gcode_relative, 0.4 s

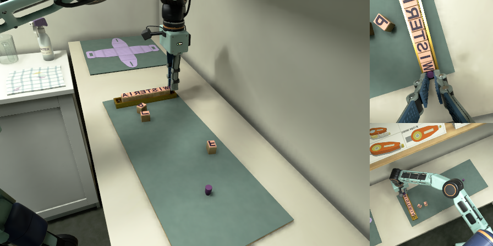R 503 448 57, 1 0 -100, -29 96 0, 13. Base. Camera 432 -331 476, 12 79 -60, 99 -12 5

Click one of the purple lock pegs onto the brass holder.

G91 G1 X0.0 Y-0.1 Z-8.8 A0.0 B0.0 C0.0 S0.0
